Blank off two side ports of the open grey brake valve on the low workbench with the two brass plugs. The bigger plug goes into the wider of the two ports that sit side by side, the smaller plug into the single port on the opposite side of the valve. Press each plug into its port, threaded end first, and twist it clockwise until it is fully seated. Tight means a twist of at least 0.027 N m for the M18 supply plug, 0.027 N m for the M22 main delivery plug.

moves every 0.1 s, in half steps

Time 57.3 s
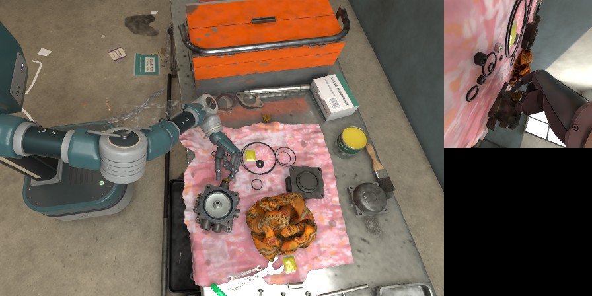C566 R502701313482541410598500480007t501531625i529561626m507545571r490541564l479540558e445636304

Rt511494500i488505500
Rt501500500i499500500
Rt500501500i500499500m500500501
Rt505499500i496501499m499499503r500499501l500499501
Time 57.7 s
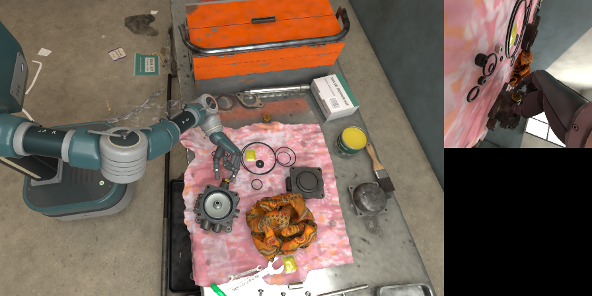C566 R502701313482541410598500480014t508527625i523567626m507545572r490541564l479540558e445636305

hold
Ri494502499r500500502l500500501
Rr500500501l500500501
Ri497499500
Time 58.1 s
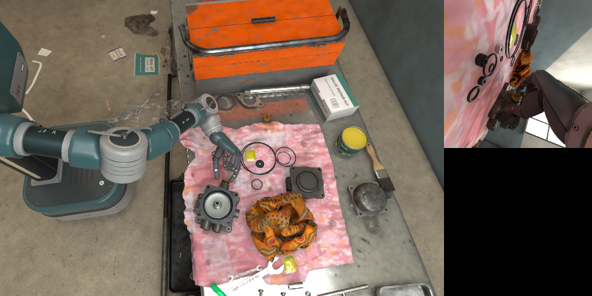C566 R502701314482541410598500480017t514525625i515570625m506544574r490540566l479539559e445636305

hold
hold
hold
R508498496500508500500t501499500
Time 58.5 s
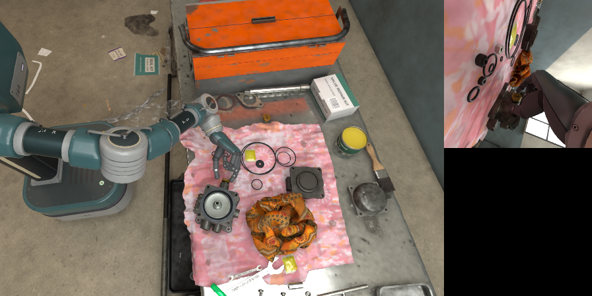C566 R502701314482541410598500480017t514525625i514570626m506544574r490540566l478539559e445636305

R514496491500516500500i499499499
R510498490
R500498490500504500500i501500500
hold
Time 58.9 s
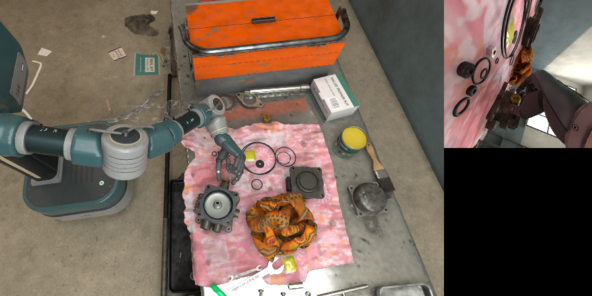C566 R504701311475541412596500473017t515524625i515569625m506544574r490540566l478539559e445637307

R498498498
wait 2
Rt500504500i500497500
Rt500506500i500495500
Rt500506500
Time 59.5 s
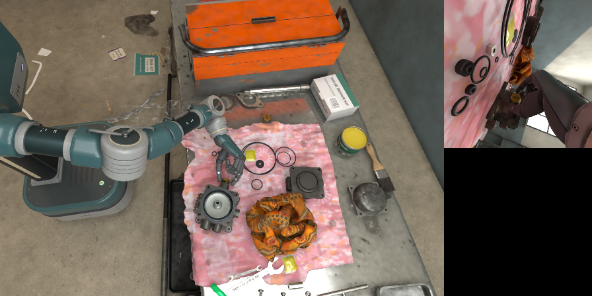C566 R504701311475541412596500473014t515527625i516567626m506544574r490540566l478539559e445637306

Rt500501500i500495500
Rt500502500i500499500
Rt500506498i500495498m500500499r500500499l501500499
Rt501510497i501493498m500500497r500500497l501500497
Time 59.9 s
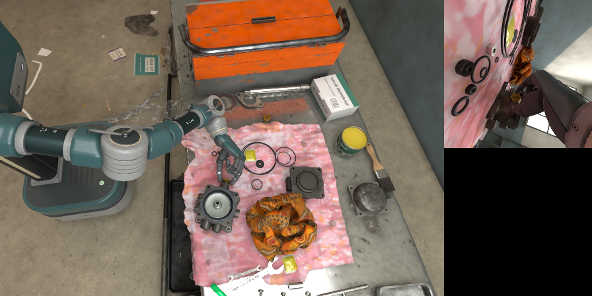C566 R504701311475541412596500473011t515528625i516565625m506544574r490540566l479539559e445637306

hold
Rm500500497r500500497l501500497
Rt500508498i500493498m500500497r500500497
Rm500500497r500500497l500500498
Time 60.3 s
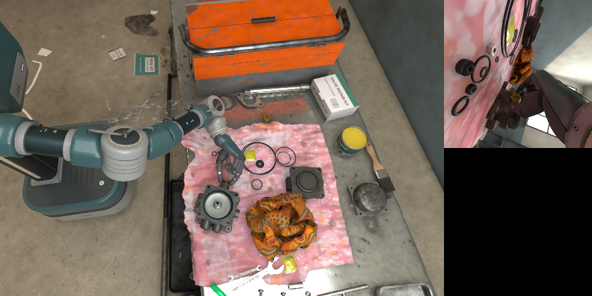C566 R504701311475541412596500473010t515529624i516565625m506544570r490540562l479539556e445637306

Rm500500497r500500497l500501498
hold
Rt500506499i501496499m500500497r500501498l500501499
Rt500505499m500500499r500502499
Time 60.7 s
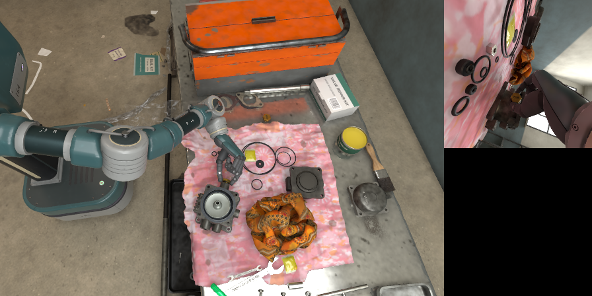C566 R504701311475541412596500473011t515529624i515565625m506544566r490541559l479540553e445637306

Rr500501500l500500501
Rm500500501r500501501
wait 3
Rt500503499i500497499m500500501r500500501l500500501
Rt500496500i500504500m500500502r500500502l500500502
Rt498495500i502505500m500500503r500499503
Rt493498500i507503500m500500503l500500502
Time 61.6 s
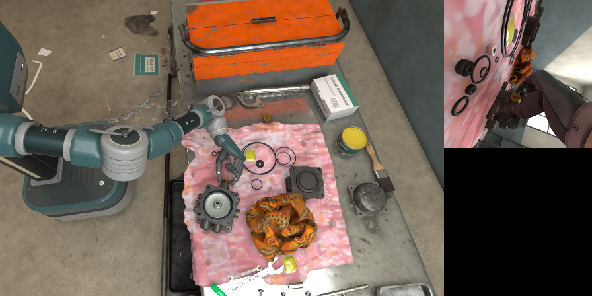C566 R504701311475541412596500473015t515526624i516568625m506544569r490541562l478540556e445637306

Rt487503500i512498500m500500503r500500502
Rt486507500i513493500r500500502l501500502
Rt491508500i509492500m500500502
Rt498508500i502492500
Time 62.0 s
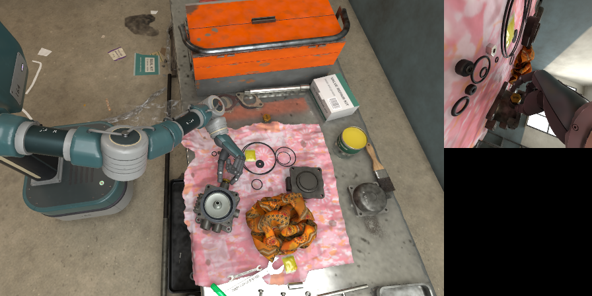C566 R504701311475541412596500473008t499530625i531563625m506544572r490541564l479540558e445637306

Rt505509500i496492499r500500501l500500501
Rt508510499i494491498
Rt508507500i495494498m500500501r500500501
Rt509506500
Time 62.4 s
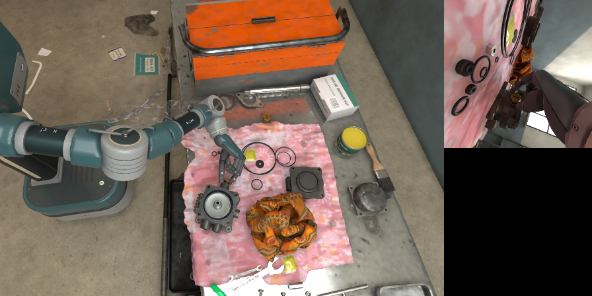C566 R504701311475541412596500473003t500534625i529559626m506544573r490541565l479540559e445637306

Rt509505499i495495497
Rt510505498i494495497l500500501
Rt511505498i494495497
Rt511506498i493495498
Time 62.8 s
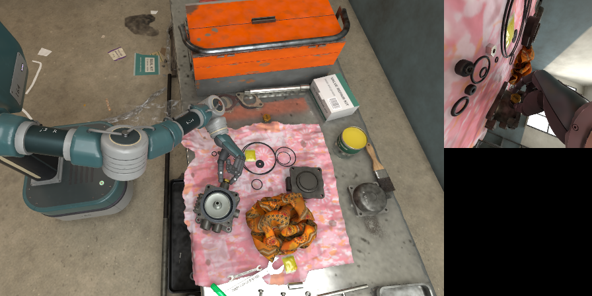C566 R504701311475541412596500473007t506531625i524562625m506544573r490541566l479540560e445637306

Rt511507498i494494498
Rt510508498i495494498r500500501
hold
Rt503499500i498502501
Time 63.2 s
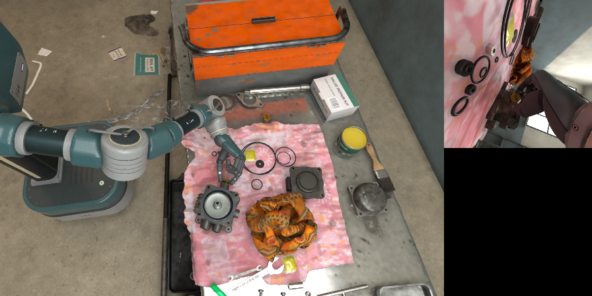C566 R504701311476541412596500473010t515529625i516564625m506544573r490541566l479540560e445637306

Rt502496500i499505501
Rt501495500i499505500m500501501
Rt496497500i504503500
Rt488500500i510499500
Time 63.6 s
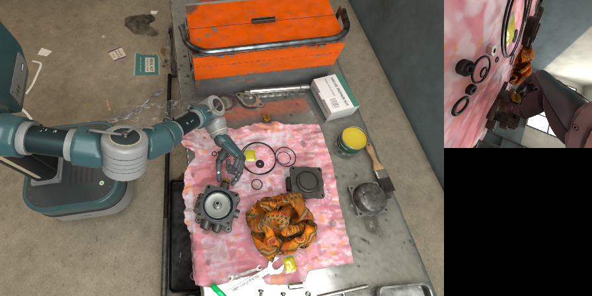C566 R504701311475541412596500473017t515525625i516569626m506545574r490541567l479540560e445637306

Rt484505500i514495500
Rt486508499i512493499
Rt494509499i505492499
Rt503509500i499492499
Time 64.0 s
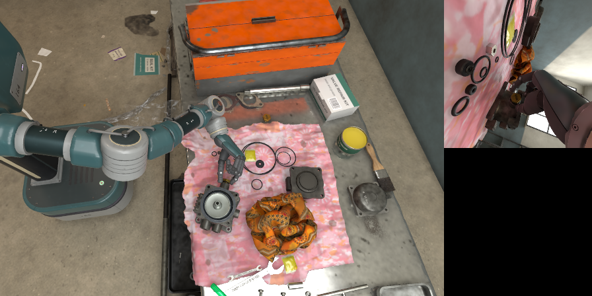C566 R504701311475541412596500473006t498532624i531562625m506545574r490541567l479540560e445637306

Rt507509500i495491498
Rt508506500
Rt508506500i495494499
Rt508505499i495495498
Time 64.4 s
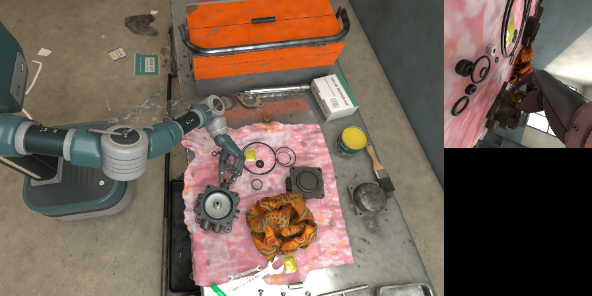C566 R504701311475541412596500473003t501534625i529559625m506545574r490541567l479540560e445637306

Rt509505499i494495498
Rt510505498i494496497
Rt511505498i494495497
Rt511506498i494495498
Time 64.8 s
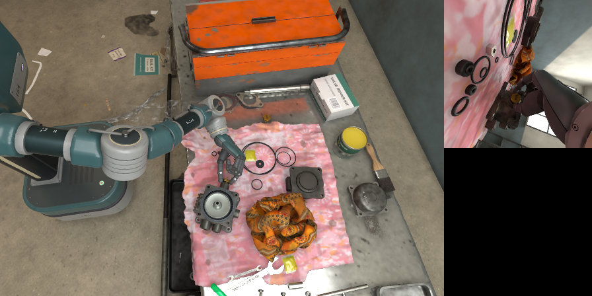C566 R504701311475541412596500473008t508530625i522562625m506545574r490541567l479540560e445637306

Rt510507498i494494498
Rt508508498
Rt503500500i497501500
Rt502497500i499504501
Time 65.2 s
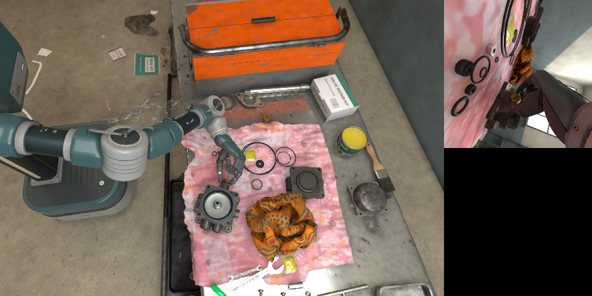C566 R504701311476541412596500473011t516529625i515564625m506545574r490541567l479540560e445637306

Rt501495500i499505500
Rt498496500i501504500
Rt491499500i507501500
Rt485504500i513497500
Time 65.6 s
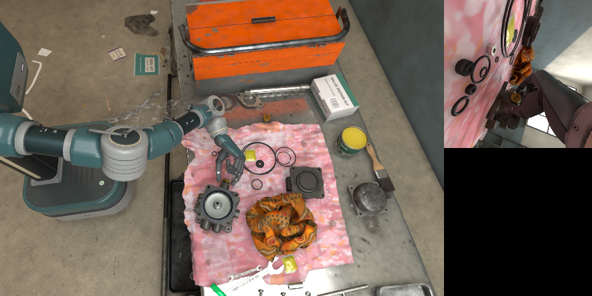C566 R504701311475541412596500473018t513524625i518569625m506545575r490541567l479540560e445637306

Rt485508500i515493500
Rt491508500i509492500
Rt500509499i501492499
Rt506509499i495491498
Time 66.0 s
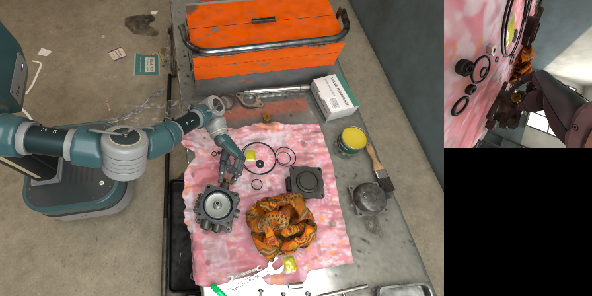C566 R504701311475541412596500473007t498532625i532561626m506545575r490541567l479540560e445637306

Rt508509499i495491498
Rt508505500i496494499
Rt508505500i496495498
Rt509504499i495496497
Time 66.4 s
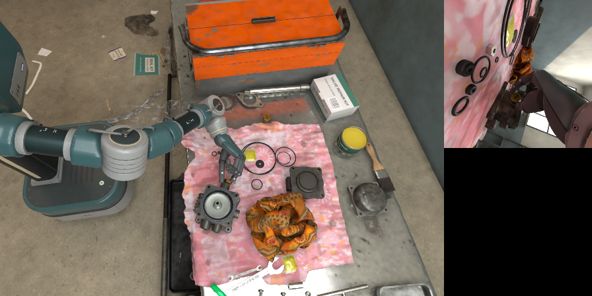C566 R504701311475541412596500473003t502534625i529559626m506545575r490541567l479540560e445637306

Rt510504499i494496498
Rt510505498i493495497
Rt510505498i493495498
Rt510506498i494494498
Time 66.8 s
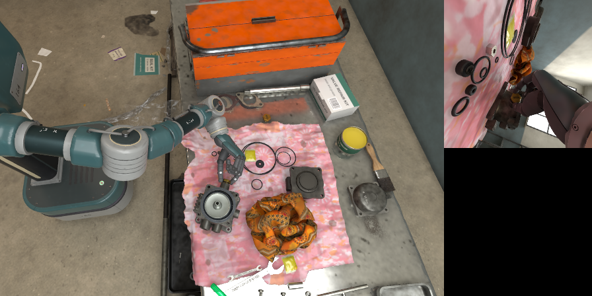C566 R504701311475541412596500473009t509530625i521563625m506545575r490541567l479540560e445637306

Rt509507498i495493498
hold
Rt503498500i498502500
Rt501495500i499505500
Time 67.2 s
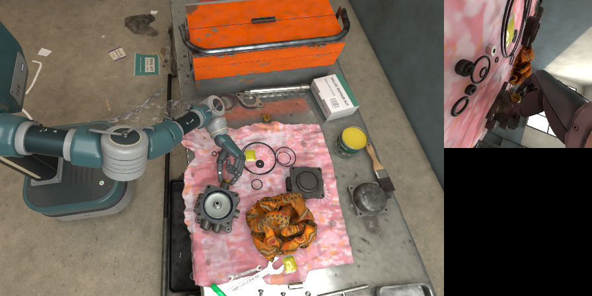C566 R504701311476541412596500473011t516529625i515565625m506545575r490541567l479540560e445637306

Rt499495500
Rt494497500i505503500
Rt487501500i511499500
Rt484506500i515494500
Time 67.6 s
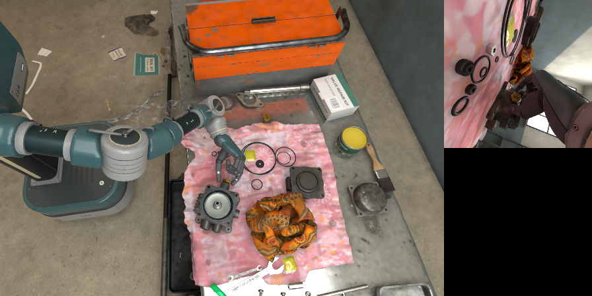C566 R504701311475541412596500473017t510525625i521569625m506545575r490541567l479540560e445637306

Rt488509500i511492500
Rt496509499i504492499
Rt504509499i497492498
Rt507509499i494491498
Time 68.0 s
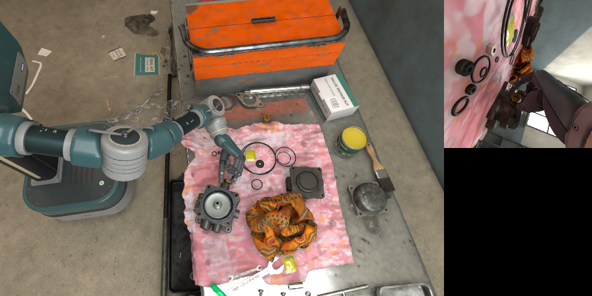C566 R504701311475541412596500473003t500534624i530559625m506545575r490541567l479540560e445637306

Rt508505500i495494499
hold
Rt508504500i496495498
Rt509504499i495495498
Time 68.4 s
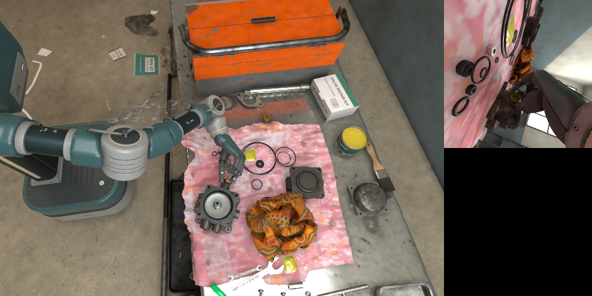C566 R504701311476541412596500473003t502534625i528559625m506545575r490541567l479540560e445637306

Rt510504498i494496497
Rt510505498i493495498
Rt510506498i493494498
Rt509507498i494493498
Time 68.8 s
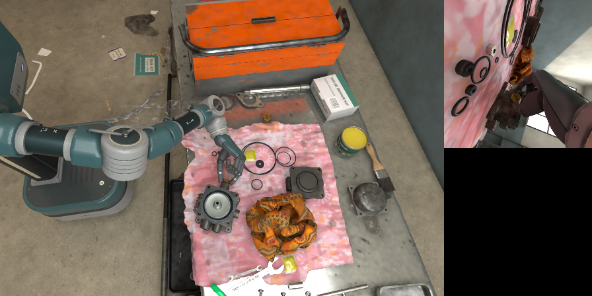C566 R504701311475541412596500473009t511530625i520564626m506545575r490541567l479540560e445637306

Rt508508498
Rt503499500i498501500
Rt502496500i499504500
Rt500495500i499505500
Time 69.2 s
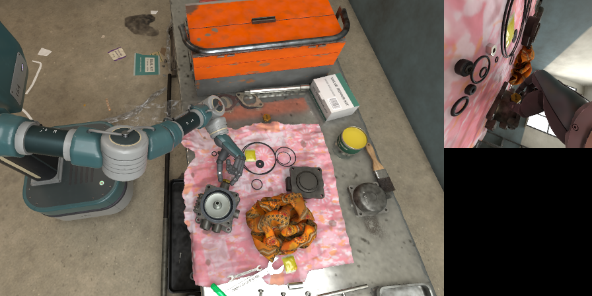C566 R504701311476541412596500473013t516528625i515566626m506545575r490541567l479540560e445637306

Rt496496500i502503500
R498500500t490499500i509500500
Rt485504500i514496500
Rt486508500i514493500
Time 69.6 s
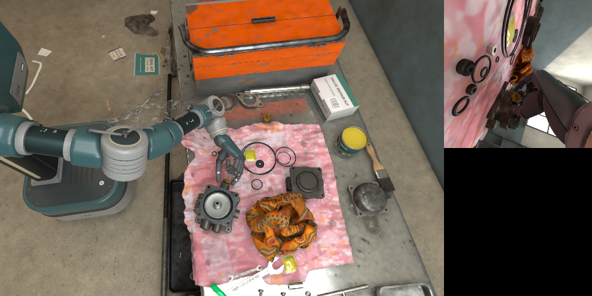C566 R504701311475541412596500473016t506525625i524567626m506545575r490541567l479540560e445637306

Rt492509499i507492499
R498498500t501509499i500492498
Rt507509499i495491498
Rt508509499i495492498
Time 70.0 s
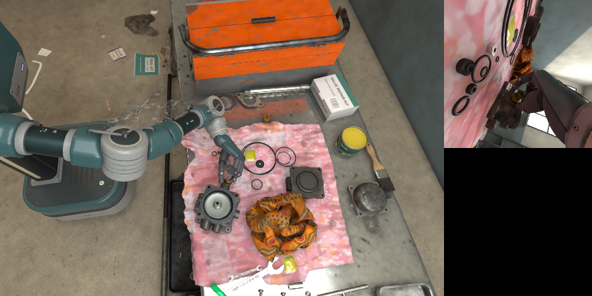C566 R503701311475541412596500473002t500534624i530558624m506545575r490541567l479540560e445637306

Rt508505500i496495499
Rt508504500i495496499
Rt509504499i495496498
Rt510504499i494496498
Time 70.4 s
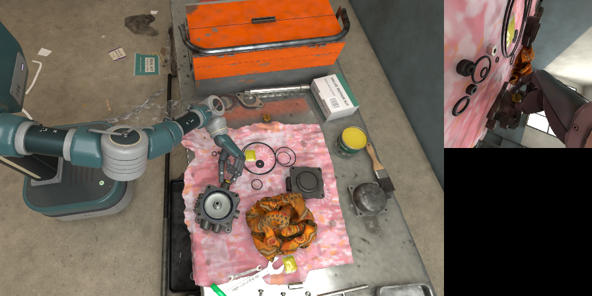C566 R504701311475541412596500473005t504533625i527560625m506545575r490541567l479540560e445637306

Rt510505498i493495497
Rt510506498i493495498
Rt510507498i494494498
Ri496493498
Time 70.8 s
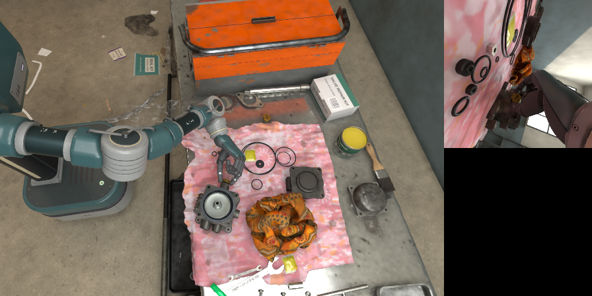C566 R504701311475541412596500473010t513530625i518564625m506545575r490541567l479540560e445637306

Rt506508498
Rt502497500i498503500
Rt501494500i499505500
R498498500t498495500i500504500
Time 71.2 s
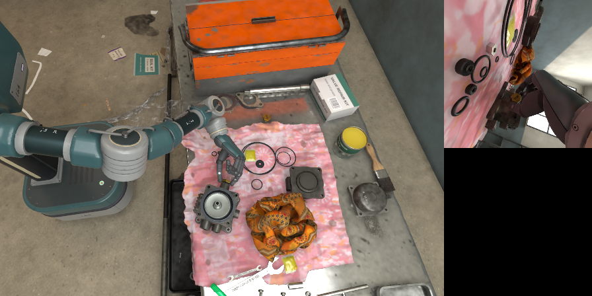C566 R504701311475541412596500473014t517527625i515567625m506545575r490541567l479540560e445637306

Rt492498500i506502500
Rt486503500i512498500
Rt485507500i515494500
Rt490508500i510492500
